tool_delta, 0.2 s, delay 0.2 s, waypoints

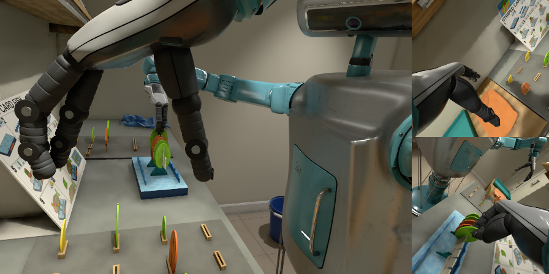R -130 214 806, 0 100 -3, 30 -3 -95, 0, tips 15 37 124, 24 51 126, 7 52 125. L -53 81 192, 0 100 0, 100 0 4, 96, tips 15 12 123, 21 -106 124, 4 -106 125. Base. Camera 399, 3 28 96, 100 -9 0

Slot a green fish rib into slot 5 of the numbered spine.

R500500500499501500500t500505499i500498500m500498499 L500500500500500500500 B500500500
